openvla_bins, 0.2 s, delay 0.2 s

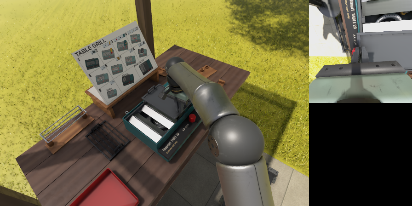R 117 29 763, 17 72 67, -73 -36 58, 7. Base. Camera 775, -7 -66 -75

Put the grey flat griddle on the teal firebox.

130 132 134 128 128 128 0 128 128 128
